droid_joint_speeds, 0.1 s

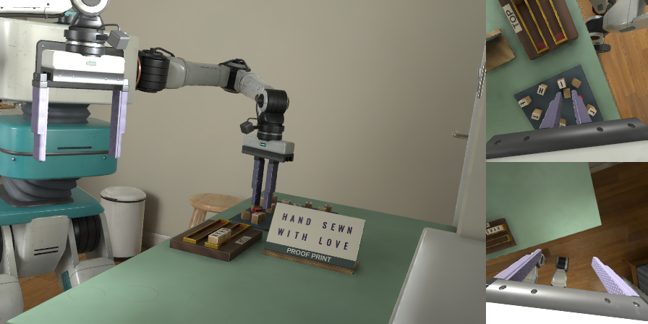R joints 111 37 -91 105 -71 97 -111, 417 -141 227, 0 0 -100, 0 -100 0, 128. L joints 83 98 -92 123 -94 82 -55, 305 440 56, 0 0 -100, -99 -16 0, 25. Torso joints 300. Base. Camera 1331 -632 418, -71 68 -17, 68 73 11

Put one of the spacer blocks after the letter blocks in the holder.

[0.00, -0.01, 0.00, -0.01, 0.00, 0.00, 0.00, 0.00, -0.10, -0.03, -0.09, -0.03, -0.09, -0.17, 0.00, 0.81, 0.000, 0.000, 0.000, 0.00]
